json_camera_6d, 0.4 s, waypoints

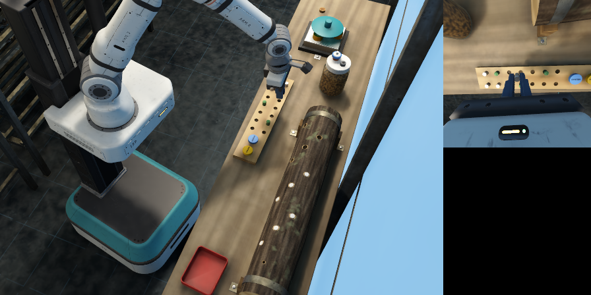R 187 -174 1411, 15 55 83, -36 81 -47, 11. Base. Camera 1161, 0 -56 -83
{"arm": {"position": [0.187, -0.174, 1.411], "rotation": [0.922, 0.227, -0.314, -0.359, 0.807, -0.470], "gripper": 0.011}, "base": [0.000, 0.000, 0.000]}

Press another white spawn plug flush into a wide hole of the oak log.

{"arm": {"position": [0.157, -0.096, 1.303], "rotation": [0.746, -0.073, -0.662, -0.311, 0.841, -0.443], "gripper": 0.000}, "base": [0.000, 0.000, 0.000]}
